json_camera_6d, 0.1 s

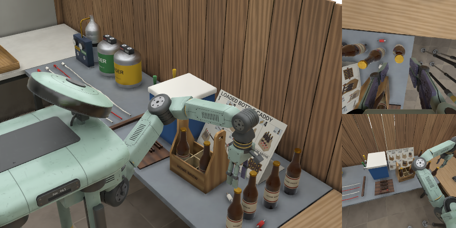R 242 230 1493, -1 85 53, -73 35 -58, 52. Base. Camera 1261, 0 -85 -53
{"arm": {"position": [0.242, 0.230, 1.493], "rotation": [0.680, 0.393, -0.619, -0.733, 0.353, -0.582], "gripper": 0.052}, "base": [0.000, 0.000, 0.000]}

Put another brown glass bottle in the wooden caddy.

{"arm": {"position": [0.245, 0.243, 1.494], "rotation": [0.680, 0.387, -0.623, -0.733, 0.355, -0.580], "gripper": 0.052}, "base": [0.000, 0.000, 0.000]}
